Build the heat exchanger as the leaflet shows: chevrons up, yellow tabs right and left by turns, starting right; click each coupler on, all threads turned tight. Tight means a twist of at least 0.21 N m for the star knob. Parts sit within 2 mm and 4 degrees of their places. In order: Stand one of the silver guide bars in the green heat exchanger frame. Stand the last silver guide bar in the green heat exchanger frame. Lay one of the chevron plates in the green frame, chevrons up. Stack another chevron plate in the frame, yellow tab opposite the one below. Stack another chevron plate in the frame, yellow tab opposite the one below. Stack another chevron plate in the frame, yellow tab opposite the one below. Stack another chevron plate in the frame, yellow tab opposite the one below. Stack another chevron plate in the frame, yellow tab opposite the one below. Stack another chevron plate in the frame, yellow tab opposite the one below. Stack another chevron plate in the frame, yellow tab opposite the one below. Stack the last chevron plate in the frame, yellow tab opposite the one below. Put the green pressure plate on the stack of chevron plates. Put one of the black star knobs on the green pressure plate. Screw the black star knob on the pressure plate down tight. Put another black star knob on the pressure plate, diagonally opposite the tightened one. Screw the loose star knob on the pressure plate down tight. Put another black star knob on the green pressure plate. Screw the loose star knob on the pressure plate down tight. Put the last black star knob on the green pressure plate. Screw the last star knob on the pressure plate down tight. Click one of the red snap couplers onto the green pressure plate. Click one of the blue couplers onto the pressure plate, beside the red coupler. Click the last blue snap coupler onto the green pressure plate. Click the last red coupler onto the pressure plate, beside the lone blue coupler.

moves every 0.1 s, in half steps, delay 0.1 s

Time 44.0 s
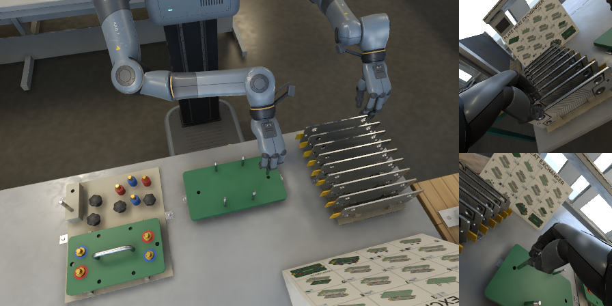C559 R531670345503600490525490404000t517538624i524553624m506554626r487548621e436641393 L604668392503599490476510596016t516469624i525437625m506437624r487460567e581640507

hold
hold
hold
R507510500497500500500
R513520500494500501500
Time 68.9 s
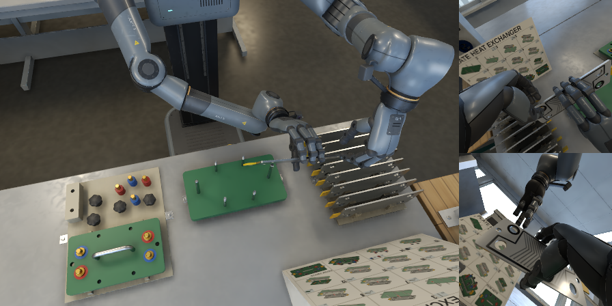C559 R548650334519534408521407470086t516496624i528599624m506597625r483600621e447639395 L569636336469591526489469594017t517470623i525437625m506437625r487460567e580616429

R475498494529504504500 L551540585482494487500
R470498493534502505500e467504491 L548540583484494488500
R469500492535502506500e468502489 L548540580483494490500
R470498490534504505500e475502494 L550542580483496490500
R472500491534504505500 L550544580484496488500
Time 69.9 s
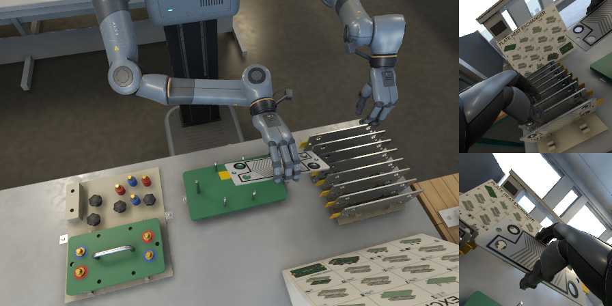C559 R533653331510582444525443422086t516496624i528599624m506597625r483600621e434642393 L597660377490599491475506597017t517470623i525437625m506437625r487460567e591634490

R455522487535502503500e475500496 L536560529498498496500
R451530486535502503500e471500496 L522542514
R445536484534502501500 L508520503
R446536485533502499500 L500504500500500500500
R452532487527502500500
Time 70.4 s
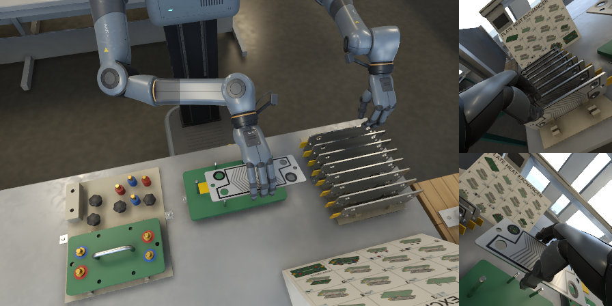C559 R520661328508596473525472407086t516496624i528599624m506597625r483600621e426643393 L604671383492599489474509596016t517469623i525437625m506437625r487460567e586637499

R463524490522502501500
R475518494514502501500
R488508496
R496502499502500501500
hold
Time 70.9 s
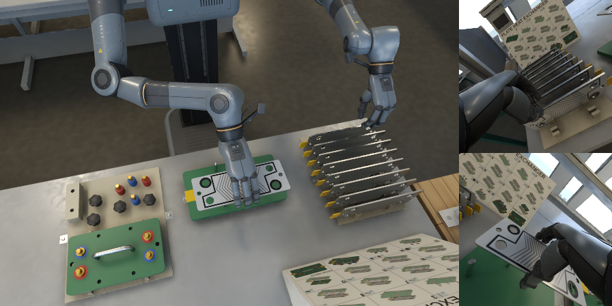C559 R513667327508599487524485404086t516496624i528599624m506597625r483600621e422645393 L604671383492599489474509596016t517469623i525437625m506437625r487460567e586637499

hold
hold
L500500500
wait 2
R498506513500502500500 L500508500
R493516530501502498500 L500520500
R489526544503502500500 L499530502
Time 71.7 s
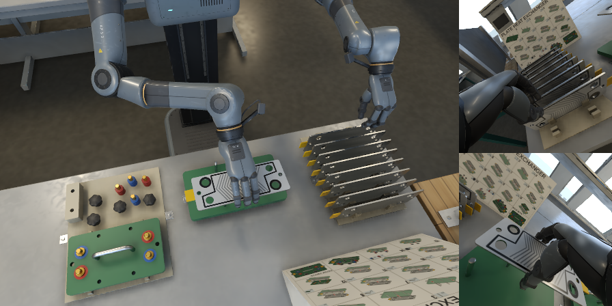C559 R512667328508599487524485404086t516496624i528599624m506597625r483600621e422645394 L604671383492599489474509596016t517469623i525437625m506437625r487460567e586638499

R487528550 L499532502
R489524544502502501500 L499528502
R492520534e486512512 L499524502t500498500i500504500m500503500
R496516519e491504506 Lt500496500i499506500m500505500
R498512506 Li499506500m500505500
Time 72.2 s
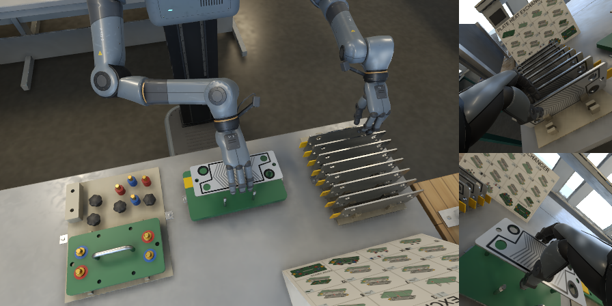C559 R510674339508599488522487403086t516496624i528599624m506597625r483600621e417651399 L604679383492599489474509596015t517469623i525438625m506438625r487460567e585640499

R500510500 L500500500t500496501i499506500m500505500
R500508500 Li499506500m500505500
R499510502 Lt500496500i499505499m500505500
R499510502 Lt500494500i500502499m500501500
Lt500494498i500506498m500503498
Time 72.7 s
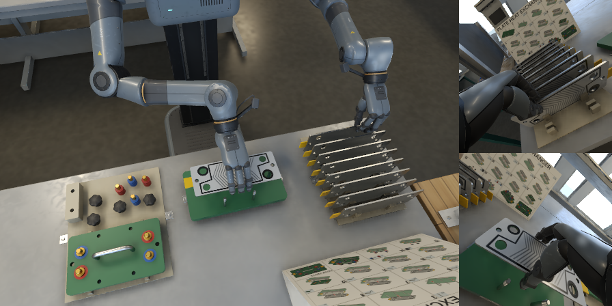C559 R510677340507599488522487403086t516496624i528599624m506597625r483600621e417651400 L604679383492599489474509596002t517464624i524445626m506445625r487460567e584640499

R502500501 Lt502484493i499511496m500508495r500500498
R502500501 Lt503474488i499517493m500514493r500500497
Lt504472487i498518492m500515492
Lr500500497
Lr500500497
